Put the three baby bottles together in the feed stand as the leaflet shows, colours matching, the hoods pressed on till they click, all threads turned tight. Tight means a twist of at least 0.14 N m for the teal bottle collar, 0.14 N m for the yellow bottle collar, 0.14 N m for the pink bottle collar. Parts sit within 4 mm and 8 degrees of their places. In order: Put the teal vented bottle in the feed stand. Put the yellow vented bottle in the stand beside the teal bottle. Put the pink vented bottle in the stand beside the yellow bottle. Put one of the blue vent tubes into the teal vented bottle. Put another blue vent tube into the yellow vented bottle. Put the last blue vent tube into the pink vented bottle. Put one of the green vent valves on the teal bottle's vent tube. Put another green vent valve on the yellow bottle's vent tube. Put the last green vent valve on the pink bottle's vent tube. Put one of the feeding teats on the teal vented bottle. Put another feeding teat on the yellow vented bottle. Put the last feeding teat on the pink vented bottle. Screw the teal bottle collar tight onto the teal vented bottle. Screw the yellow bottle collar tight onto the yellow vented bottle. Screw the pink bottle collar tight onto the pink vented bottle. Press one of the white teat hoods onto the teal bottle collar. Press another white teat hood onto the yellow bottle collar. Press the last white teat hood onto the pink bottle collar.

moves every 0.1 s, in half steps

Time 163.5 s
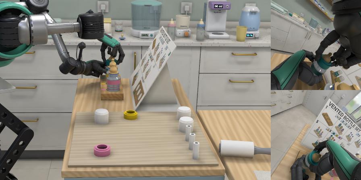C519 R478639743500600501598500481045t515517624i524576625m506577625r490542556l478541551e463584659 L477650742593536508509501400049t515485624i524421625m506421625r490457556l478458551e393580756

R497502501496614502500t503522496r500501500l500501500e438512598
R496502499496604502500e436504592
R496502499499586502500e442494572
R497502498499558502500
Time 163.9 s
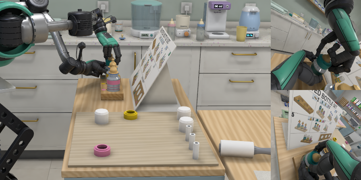C519 R478639743500600500564500423045t516517625i524576625m506577625r490543556l478542551e451585677 L477650743593536509509501400049t515485624i524420625m506421625r490457556l478458551e393580756

R498500499499526502500
R498502499
R498502499500500500500
hold
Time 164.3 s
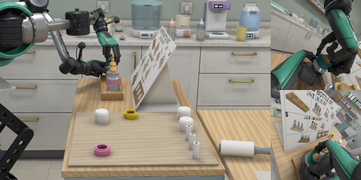C519 R478639743500600500559500419045t516517625i524576625m506577625r490543556l478542551e448585681 L477650743593536509509501400049t515485624i524420625m506421625r490457556l478458551e393580756

Rt501521496m500491498
R500500500t501510498i499495499m500495499
Rt500499500i500501500m499500500
Rm500501500
Rt500499500i500502500m500502500
Rt500499500i500502500m500502500 Lt504473494i499513498m499513497
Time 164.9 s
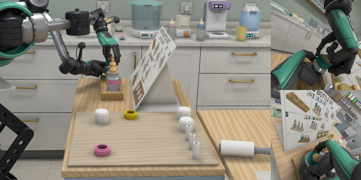C519 R478640743500600500559500419050t516514624i524578625m506578625r490543556l478542551e448585681 L477650743593536508509501400049t515485624i524420625m506421625r490457556l478458551e393580756

Rt500497500i500503500m500503500
R500498500t500495500i500505500m500504500r500499504l500500502
Rt499497500i500504500l501498505
R500498500500482500500t499499500r500497504l501496505
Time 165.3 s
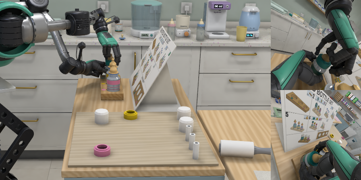C519 R478639743500600500560500420058t516510625i524583625m506582625r490542560l478541554e448585681 L477650743593536509509501400049t517485624i524420625m506421625r490457556l478458551e393580756

R500498500500456500500r500499505l501498505
R501498498500428500500r500499505l500500503e550478440
R501498498502408501500r500501503l500500503 Lt501473494
R499500497500398500500r500500502
